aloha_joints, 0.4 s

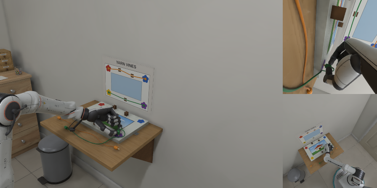R joints -23 10 113 -104 67 25, 659 -11 46, 16 -88 -44, 99 17 0, 1, tips 25 50 155, 26 81 157, 10 63 91, -14 60 81, -31 58 74. Torso joints 237. Base. Camera -66 -666 690, 75 54 -39, 60 -80 4
[-0.404, 0.172, 1.965, -1.810, 1.168, 0.428, 0.01, 0.025, 0.050, 0.155, 0.026, 0.081, 0.157, 0.010, 0.063, 0.091, -0.014, 0.060, 0.081, -0.031, 0.058, 0.074, 0.237, 0.000, 0.000, 0.000]

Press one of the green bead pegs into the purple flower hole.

[-0.405, 0.177, 1.969, -1.815, 1.169, 0.438, 0.00, 0.026, 0.061, 0.150, 0.028, 0.070, 0.152, 0.009, 0.064, 0.089, -0.015, 0.061, 0.079, -0.031, 0.059, 0.073, 0.237, 0.000, 0.000, 0.000]
